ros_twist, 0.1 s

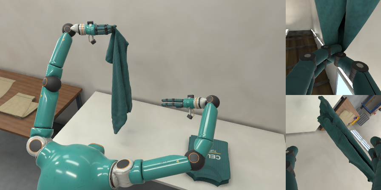R 438 -353 524, 19 88 -44, -68 44 59, 126, tips 0 -75 146, 12 74 147, -12 74 147. L 529 20 881, 40 -92 3, 92 40 1, 0, tips 0 -7 141, 12 6 144, -12 -3 148. Base. Camera -549 -499 1319, 76 24 -60, 32 -95 2

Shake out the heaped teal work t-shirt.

right_twist: {linear: {x: 0.018, y: 0.032, z: -0.024}, angular: {x: 0.27, y: 0.63, z: -0.19}}
right_gripper: {position: 0.126}
right_thumb: {thumb_x: 0.000, thumb_y: 0.000, thumb_z: 0.000}
right_index: {index_x: 0.000, index_y: 0.000, index_z: 0.000}
right_middle: {middle_x: 0.000, middle_y: 0.000, middle_z: 0.000}
left_twist: {linear: {x: -0.018, y: 0.009, z: -0.005}, angular: {x: -0.02, y: -0.06, z: -0.18}}
left_gripper: {position: 0.000}
left_thumb: {thumb_x: 0.000, thumb_y: 0.000, thumb_z: 0.000}
left_index: {index_x: 0.000, index_y: 0.000, index_z: 0.000}
left_middle: {middle_x: 0.000, middle_y: 0.000, middle_z: 0.000}
cmd_vel: {linear: {x: 0.000, y: 0.000}, angular: {z: 0.00}}
